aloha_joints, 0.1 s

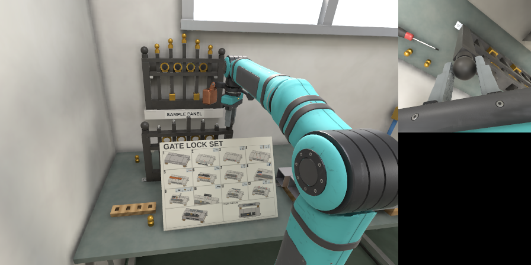R joints 19 -6 94 0 92 -48, 562 -176 277, 0 0 -100, -47 88 0, 33. Base. Camera -70 323 615, 78 -44 -44, -47 -88 3
[0.339, -0.105, 1.637, 0.005, 1.606, -0.833, 0.30, 0.000, 0.000, 0.000]

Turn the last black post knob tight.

[0.337, -0.104, 1.637, 0.004, 1.604, -0.203, 0.01, 0.000, 0.000, 0.000]
